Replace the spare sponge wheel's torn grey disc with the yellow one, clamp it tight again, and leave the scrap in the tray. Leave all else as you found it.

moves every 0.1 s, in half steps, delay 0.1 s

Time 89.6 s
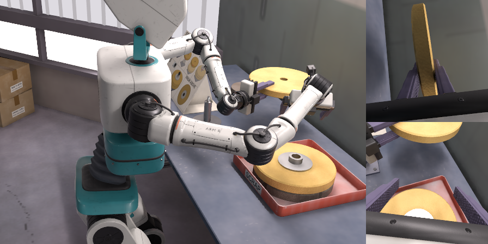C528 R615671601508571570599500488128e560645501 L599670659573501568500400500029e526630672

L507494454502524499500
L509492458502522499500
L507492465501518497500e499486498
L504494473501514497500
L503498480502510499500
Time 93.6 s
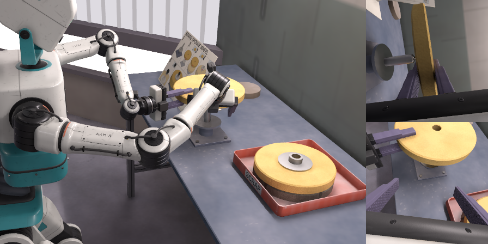C528 R533671598500571571600500500128e491645492 L519675643583500556500400500029e435632661

L499524498e505516496
L499522498e502522499
L500520500e500524504
L501520502e497526503
L500516500e497524503
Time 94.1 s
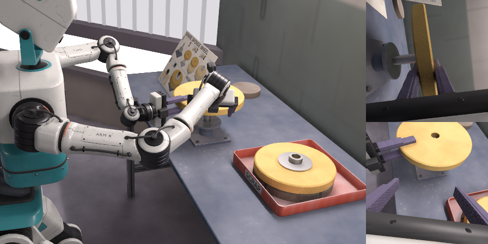C528 R534671598500571571600500500128e491645493 L519682643583500556500400500029e435638660

L497512499
hold
hold
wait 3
L501496502
hold
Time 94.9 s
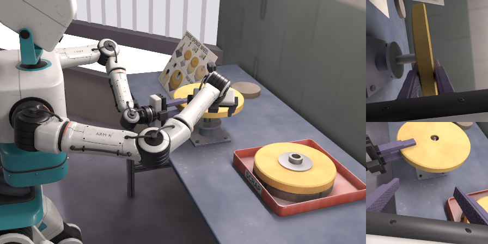C528 R534671598500571571600500500128e491645492 L519684643583500555500400500029e435641661

hold
hold
L500516500
L500532500e499534498
L501544502e496546500
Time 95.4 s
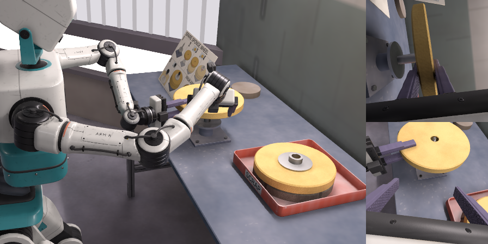C528 R533671598500571571600500500128e491645492 L519686643583500555499400500029e435642661

L501546502e497542497
L499546503
L500542500e497538493
L500534500e491536499
L500526500e493528499
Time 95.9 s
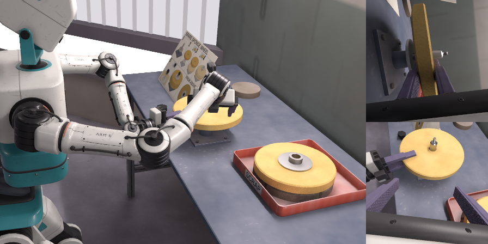C528 R534671598500571571600500500128e491645492 L519699643583500555500400500029e433656659

L501520502
L501520502500500500540
L501512502500498500540
L500504500500498500540
L500500500500500500535
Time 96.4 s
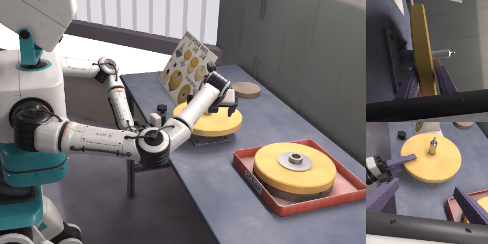C528 R533671598500571571600500500128e491645492 L519703643583500556499400500046e433659658

hold
hold
hold
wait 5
L499502498
hold
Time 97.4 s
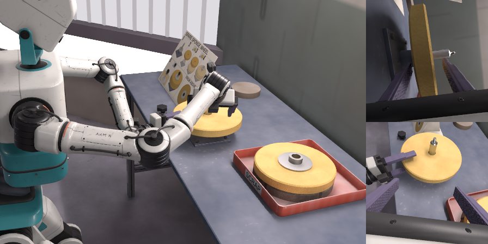C528 R533671598500571571600500500128e491645492 L519703643583500555499400500070e433659658

hold
hold
R503504490497498499500 L480498489
R506510476493496499500 L460496475e491516504
R509516464488492498500 L448496467e485526506
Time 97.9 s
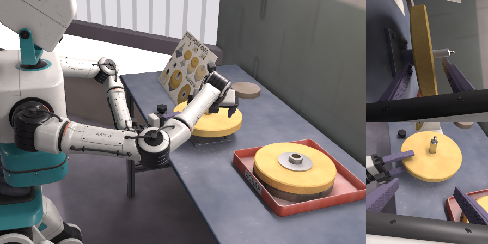C528 R534672596499572569600500501128e491645492 L516703641583500555500400500070e433659658

R512520454484490498500 L446494463500500500540e484530504
R516526444481488495500 L455494464497500508540
R519528434478488494500 L472494464490500517540
R519530430476486494500 L499494466480502532540
R519530430474486495500 L518496469473506545528
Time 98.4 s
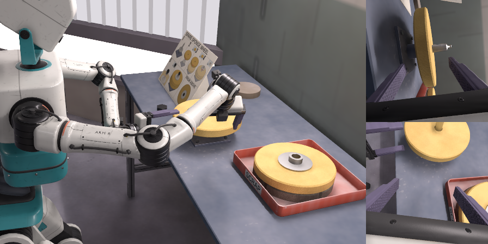C528 R538678581496583556599497512128e491642491 L505702631583512554510401506109e430663660

R521530429474486495500 L527496470467506552500
R520530427476486494500 L526494468466506555500e508446510
R520530427476486494500 L524492464468508554500
R520530427474486495500 L522490463467508552500
R519528430474486495500 L519492462465508553500
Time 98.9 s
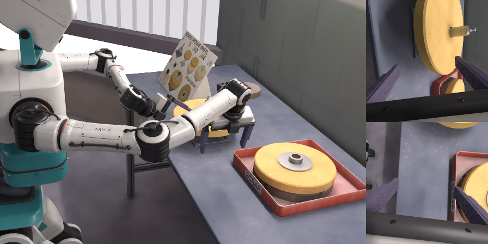C528 R544687561494593535596496527128e491639491 L512700622566565538556424532128e432651663

R522528431476486494500 L518490460465508553500
R521528433479488496500 L518486460465508553500
R518524439479488496500 L517484461465508553500
R516520448483490496500 L514484464468508549500
R510514461486492497500 L511486468471506542500
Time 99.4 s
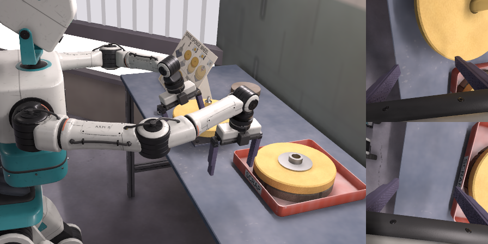C528 R550694543495599514592499539128e491637492 L518696612526596507586474544128e440643653

R508510473490496497500 L510488477480504530500
R505506485493498499500 L507492486489502520500
R501504493 L504496494495500509500
R501502497500498500500 L502498499499500503500
R500500500
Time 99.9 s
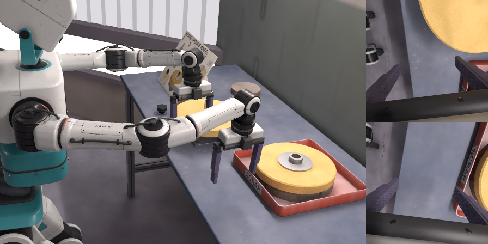C528 R551696538496600508591500543128e491637492 L519693607504600492590500544128e447639638

hold
hold
hold
hold
L499502503
hold
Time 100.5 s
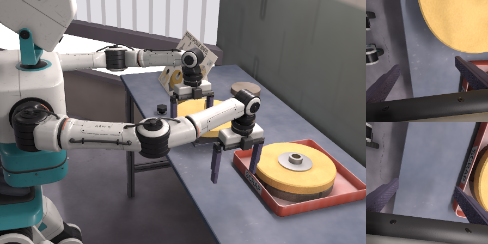C528 R551696538496600508590500543128e491637492 L519693607504600492590500543128e447639638

L500500500
hold
hold
B503500500
B510500498
B521500496
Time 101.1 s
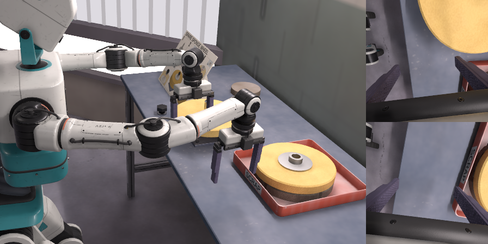C528 R552696538496600508590500543128e491637492 L520693607504600492590500543128e448639638

B532500494
B543500492
B551499491
B557499490
B561499489
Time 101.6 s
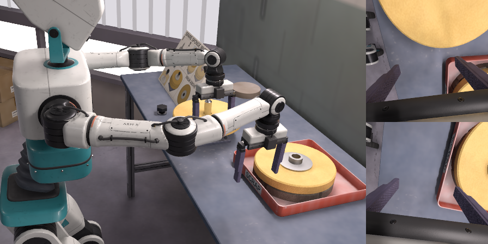C528 R572696540496600508592500540128e508637495 L542693610504600492591500541128e468639643

B564500488
B564500488
B562499489
B557499489
B551499490
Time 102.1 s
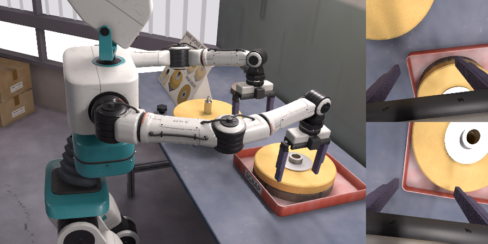C528 R605696542496600508593500536128e539637501 L578694614503600492593500537128e505639649

B543500492
B533500494
B522500496
B511500498
hold
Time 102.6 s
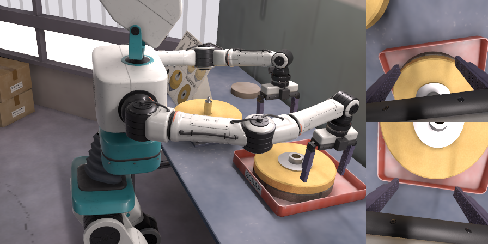C528 R623696543496600508594501534128e558637503 L598694615503600492594500534128e529639652

L498498501499500498500
hold
hold
R500504500 L502504499
R500514504 L502524499
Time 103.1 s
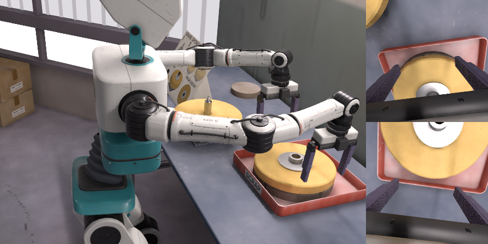C528 R623696543497600508594500534128e558637503 L598693615503600491594500534128e529639653

R499528509 L501546497
R498542512 L504554499
R497548510 L504554499
R499548507 L501548497
R500544504 L501544497
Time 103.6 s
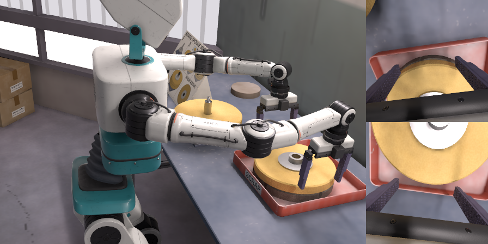C528 R622706545497600508594500534128e559641504 L599706614503600491594500534128e529645653

R499540503 L503540497
R499536503 L502534495
R497522510 L504522488
R494508517 L506508483
R493502520 L505500481
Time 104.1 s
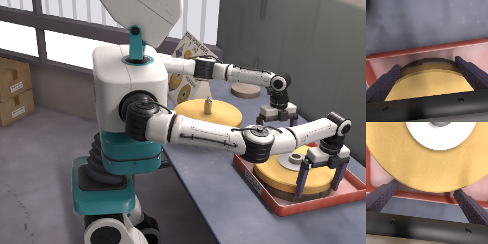C528 R622714547497600508594500533128e558646505 L599715612503600492594500534128e529650650

R490500523 L510498477
R488500524 L511498478
R490500523 L509498479
hold
hold
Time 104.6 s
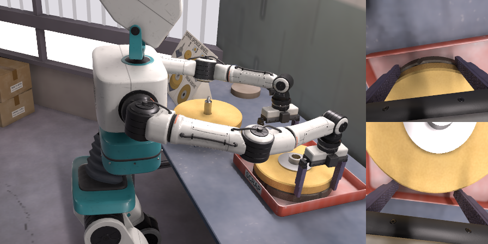C528 R622715547498600506594500533128e558646505 L600715611502600494594500533128e530649646

R493484520 L506482483
R493468520 L505466485
R491456521 L500454489
R486452523 L495452493
R480446532505498502500 L486446503e493478542
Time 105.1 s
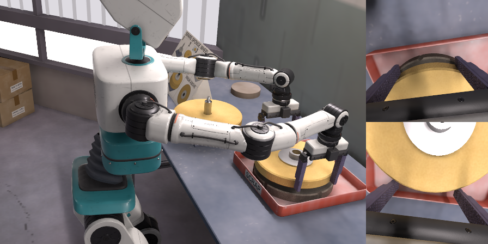C528 R621708549498600506594500533128e559644505 L599708611502600494594500534128e530647647

R471440540505496502500 L474440515495496498500
R463436547 L467436524495496498500
R460436551503494503500 L462436528
R455442555 L456442535497496497500
R449446561503494503500 L449446540497496497500
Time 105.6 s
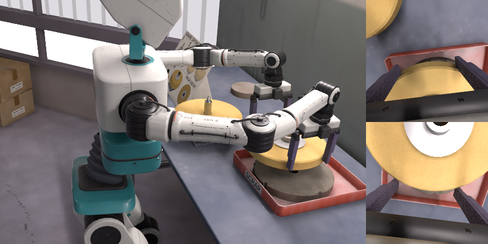C528 R613693558498600506594499535128e559638504 L591694619503600493593500536128e527642661

R444450565504494505500 L443452547497496499500
R443454568503494503500 L442456549496496500500e460486572
R443460568503494503500 L440458550496496500500e456474572
R443460568503492503500 L438458551497496499500e450468568
R441458567503492503500 L438460551497496499500e444462565
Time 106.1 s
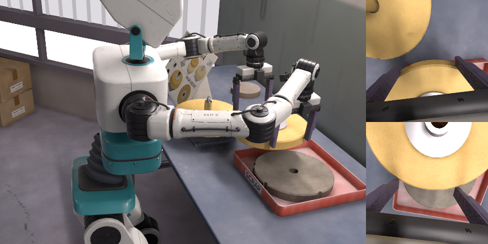C528 R600682574497600506592500539128e559633509 L575682633504600493592500540128e517639680

R441460567503494503500 L438462551497496499500e442472560
R446462563503494501500 L436464556498494501500e442480554
R446470563e497472536 L435470558e435476552
R446476563501496502500e494466539 L434476561501496502500e428480553
R444484564501494502500e495474545 L434484561501494502500
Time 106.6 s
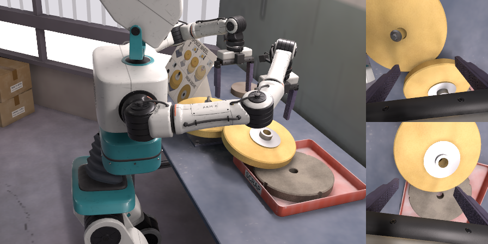C528 R584672592496600508590500543128e559627518 L557673648505600492590499544128e500631696

R444494565501494502500 L434494561
R444500565500494500500 L433500559499496503500
R444500564 L433502559500494500500
R442502564500496500500 L432502562500494500500
R444502565503494501500 L434502561501496502500
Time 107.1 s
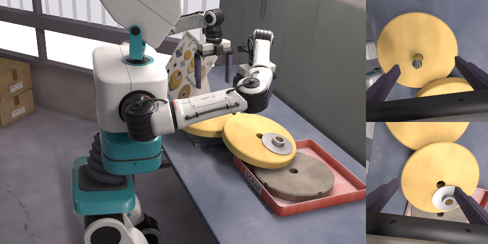C528 R566671611496600507588500548128e556622535 L537672666506599492587499549128e474633709

R444502565503494501500 L435504558501496502500
R448502560 L440504554501496502500
R454502553500496500500 L446502548501496502500
R466502539 L460502535
R477500524 L475500523501498502500
